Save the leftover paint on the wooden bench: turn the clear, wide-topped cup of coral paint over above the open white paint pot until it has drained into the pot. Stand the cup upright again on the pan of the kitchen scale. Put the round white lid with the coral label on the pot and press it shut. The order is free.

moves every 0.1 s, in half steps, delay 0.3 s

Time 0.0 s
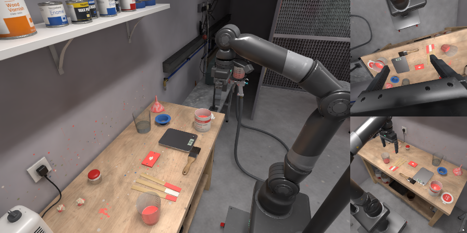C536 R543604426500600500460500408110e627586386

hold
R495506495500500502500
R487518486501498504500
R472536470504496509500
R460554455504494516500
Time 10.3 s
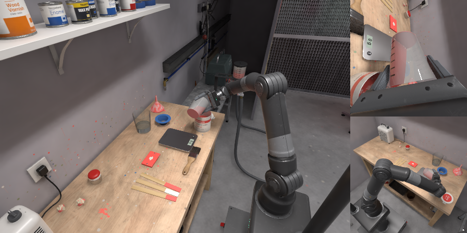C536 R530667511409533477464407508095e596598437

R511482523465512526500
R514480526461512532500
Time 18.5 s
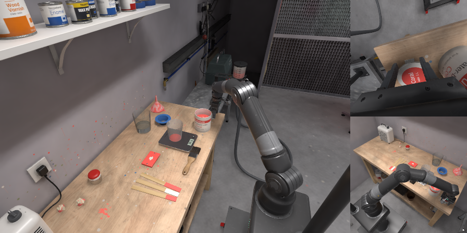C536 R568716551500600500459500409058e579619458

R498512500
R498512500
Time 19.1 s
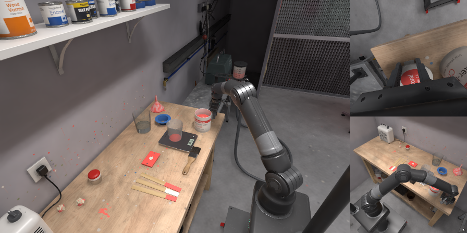C536 R567719551500600500459500409038e579620459

R500512500
R500510502
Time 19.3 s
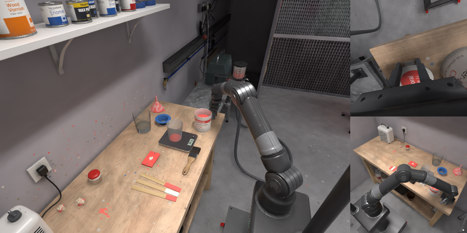C536 R567720551500600500459500409038e579620459

R500510500
R500510500
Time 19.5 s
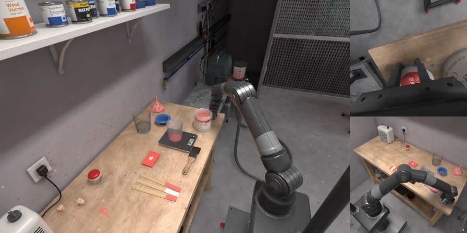C536 R567721551500600500459500409038e578621460

R500500500
hold
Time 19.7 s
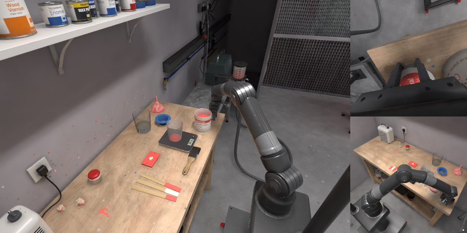C536 R567722551500600500459500409038e578621460

hold
R500500500
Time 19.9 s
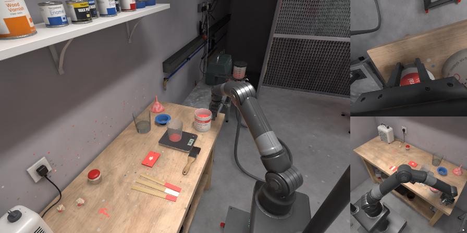C536 R567722551500600500459500409038e578621460

hold
hold
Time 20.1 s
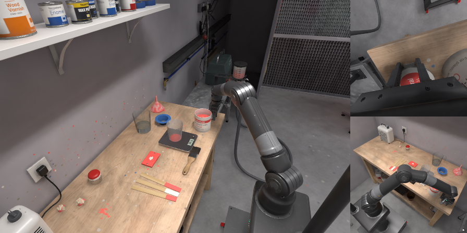C536 R567722551500600500459500409038e578621460

R500500500500500500462
R500498500
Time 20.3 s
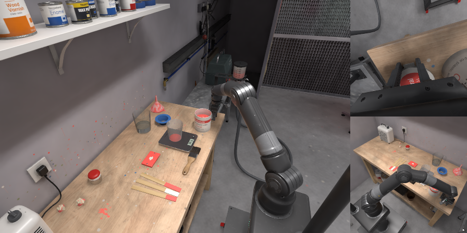C536 R567722551500600500459500409038e578621460

hold
hold
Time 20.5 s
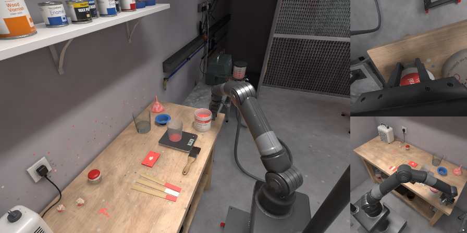C536 R567722551500600500459500409038e578621460

hold
hold
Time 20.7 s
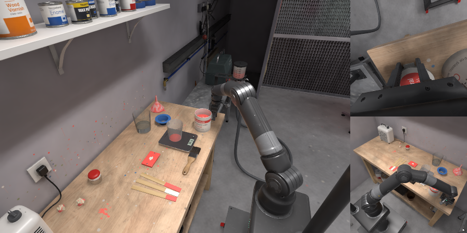C536 R567722551500600500459500409035e578621460

hold
hold
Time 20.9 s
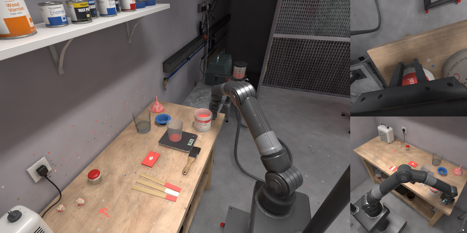C536 R567722551500600500459500409029e578621460

hold
hold
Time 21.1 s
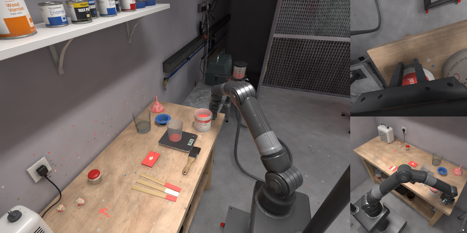C536 R567722551500600500459500409029e578621460

R500482500
R500460500
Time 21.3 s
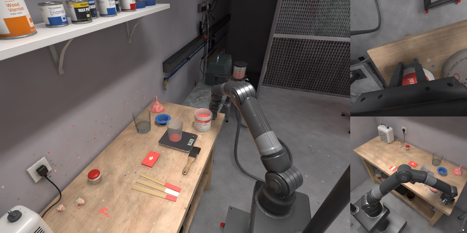C536 R567722551500600500459500409029e578621460

R501424502
R501400502
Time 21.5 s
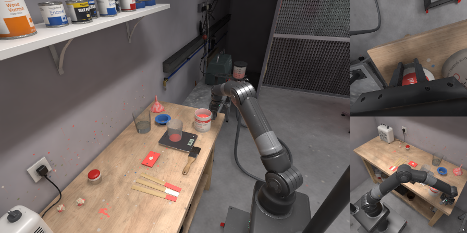C536 R567722551500600500459500409029e578621460

R502378500
R501372496
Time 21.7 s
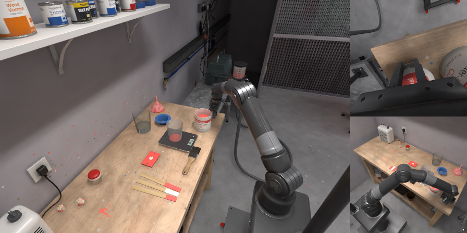C536 R567714551500600500459500409029e579618458

R496372476
R488382450
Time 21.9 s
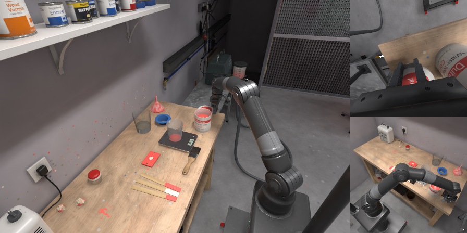C536 R567706551500600500459500409029e580617457

R476410416
R469442393
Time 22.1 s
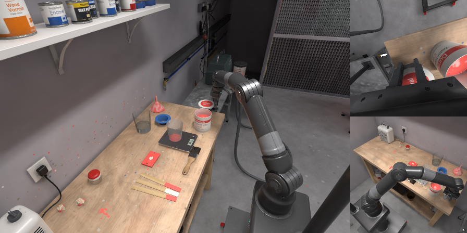C536 R567692551500600500459500409029e582614454

R465470384
R469486391
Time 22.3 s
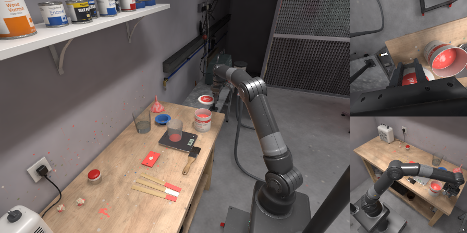C536 R566681545500600500459500409029e584609448

R476496416
R484498442
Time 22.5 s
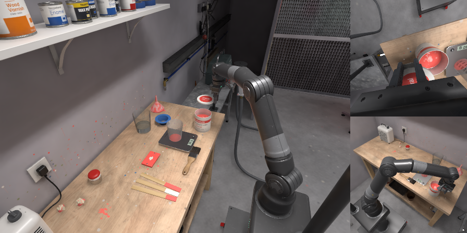C536 R562676533500600501459501409029e585602439

R493498471
hold
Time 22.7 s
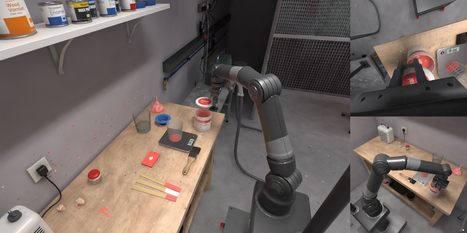C536 R559675521500600501459501409029e589596427

hold
hold
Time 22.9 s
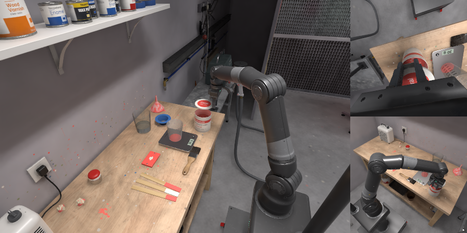C536 R557675517500600500459500409029e590594424

R500514500
R498530501
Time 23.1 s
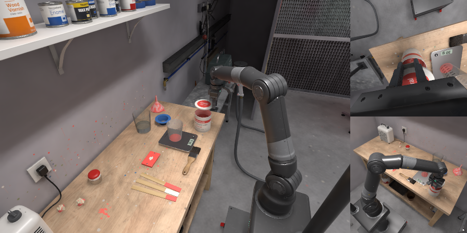C536 R558675517500600500459500409029e590594424

R498552501
R498560501
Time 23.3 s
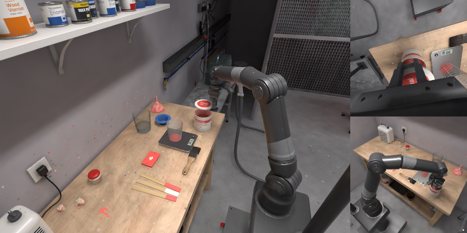C536 R558675517500600500459500409029e590594424

R500556500
R500542500
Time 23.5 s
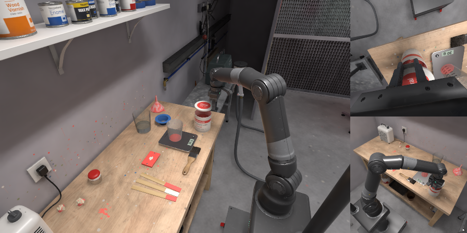C536 R557679517500600500459500409029e589595425

R500530500e489506503
R500520500e489504501
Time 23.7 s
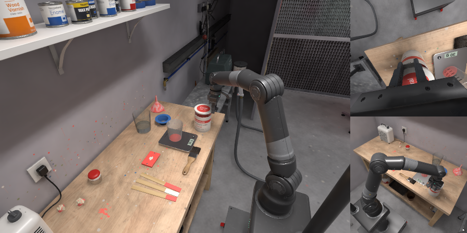C536 R557685518500600500459500409029e588596426

R500512500
R500506500500500500519
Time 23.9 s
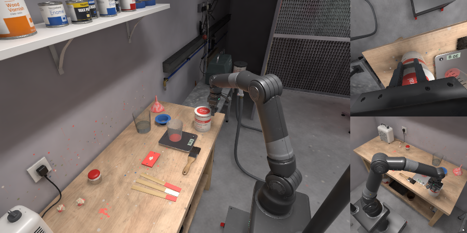C536 R557689518500600500459500409029e587596427

hold
hold
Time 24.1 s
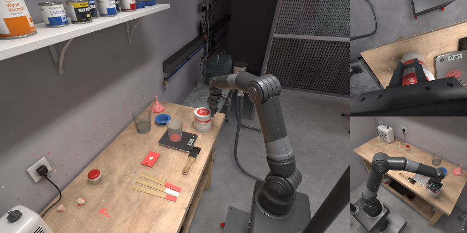C536 R557691518500600500459500409029e586597427

hold
hold
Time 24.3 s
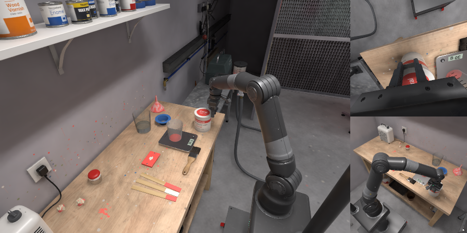C536 R557692518500600500459500409033e586597428

hold
R500498500
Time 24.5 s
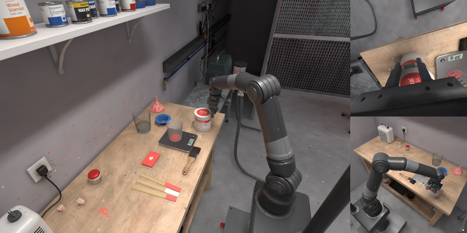C536 R557692518500600500459500409047e586597428

R500484500
R498472501
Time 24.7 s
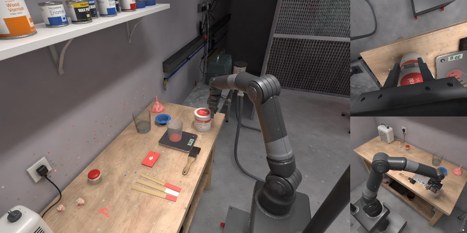C536 R557692518500600500459500409048e586597428

R477466509
R454472517
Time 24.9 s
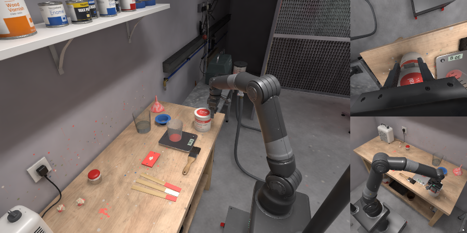C536 R557691518500600500459500409048e586597428

R435482527
R433496531
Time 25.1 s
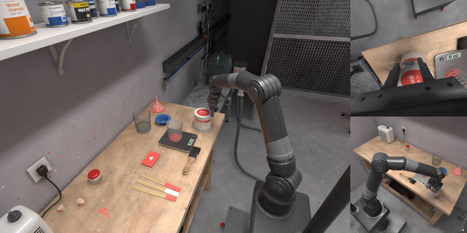C536 R557688518500600500459500409048e586596427

R445508523
R466516514
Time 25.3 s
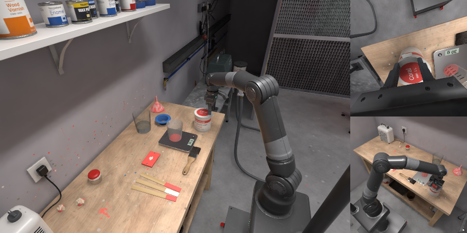C536 R551685520500600500459500409048e585597428

R484512506
hold
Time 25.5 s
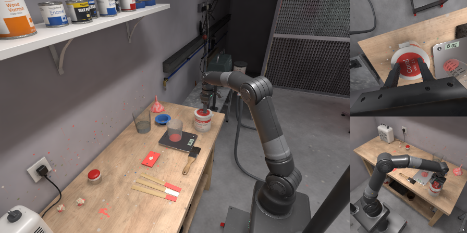C536 R544685523501600500459500409048e581600431

hold
hold
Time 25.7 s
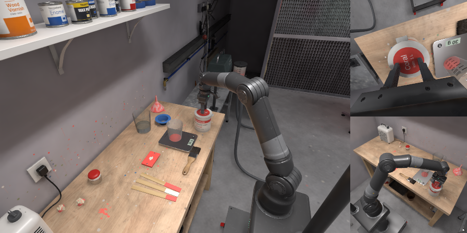C536 R542687524501600500459500409048e578602433

R502502500
R500506500
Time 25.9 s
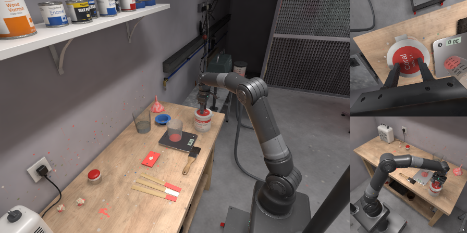C536 R541687524501600500459500409048e578603434

R500510500
R500512500
